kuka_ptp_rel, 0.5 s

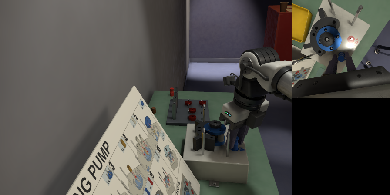R joints -86 85 78 142 85 89 -8, 557 46 934, 14 -16 -98, -74 -67 0, 24. Torso joints 622. Base. Camera 645 715 1348, 19 -90 -40, -98 -18 -5

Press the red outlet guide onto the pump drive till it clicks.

PTP_REL {A1 0.50, A2 1.23, A3 -2.66, A4 -0.58, A5 -2.73, A6 0.77, A7 -0.28}
GRIP(24.7)
